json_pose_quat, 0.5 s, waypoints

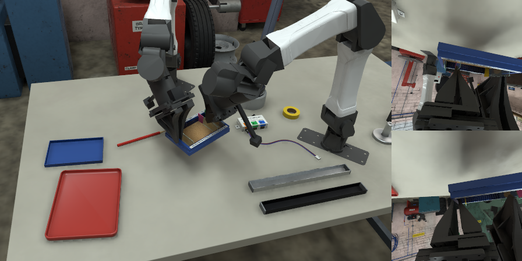R 396 -28 93, 17 66 -73, -97 26 1, 7. L 299 8 107, -21 -72 -66, 97 -25 -4, 0. Camera 960 353 664, -68 -39 -62, -54 84 5
{"right": {"position": [0.396, -0.028, 0.093], "rotation": [0.291, -0.564, 0.738, 0.227], "gripper": 0.007}, "left": {"position": [0.299, 0.008, 0.107], "rotation": [0.238, 0.715, 0.566, -0.334], "gripper": 0.000}}

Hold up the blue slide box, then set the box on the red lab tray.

{"right": {"rotation": [0.290, -0.566, 0.737, 0.230], "gripper": 0.000}, "left": {"position": [0.300, 0.006, 0.109], "rotation": [0.239, 0.715, 0.566, -0.335], "gripper": 0.017}}
